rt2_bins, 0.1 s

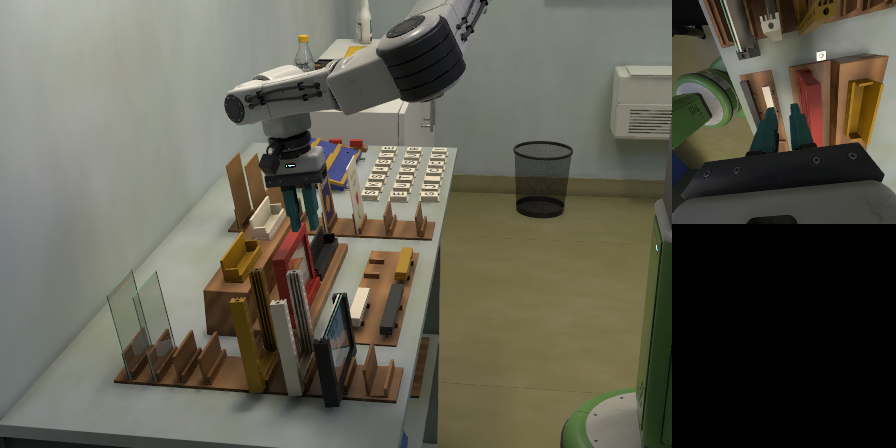R 576 171 208, -13 0 -99, 99 5 -13, 20. Base. Camera 187 1586 778, 21 -91 -37, -98 -22 -3

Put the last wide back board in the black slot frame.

0 136 110 128 128 128 128 201 128 128 128
